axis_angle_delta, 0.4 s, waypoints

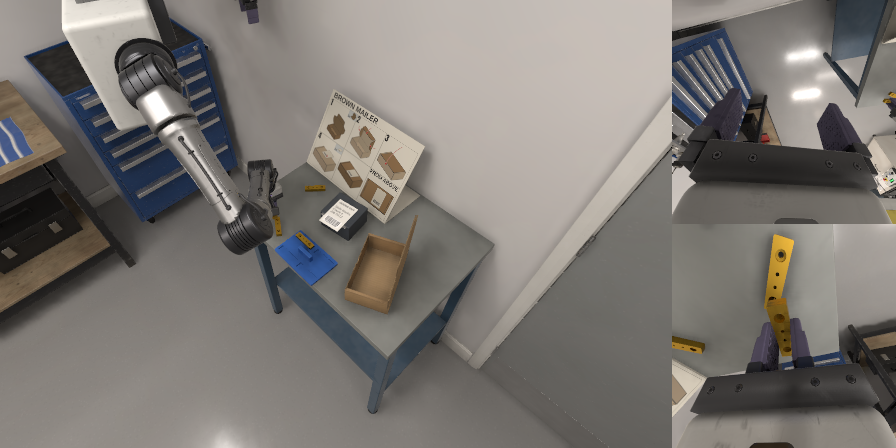R 237 -220 911, 0 0 -100, -98 -20 0, 18. L 400 378 1274, 0 0 -100, 0 -100 0, 94. Base. Camera 116 -1109 1949, 23 56 -79, 92 -39 -1

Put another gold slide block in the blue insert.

right position: 0.2 -11.6 0.3; rotation: 0.01 0.00 1.00 6.2; gripper: 1.0
left position: 0.0 0.0 0.0
base: 0.0 0.0 0.0
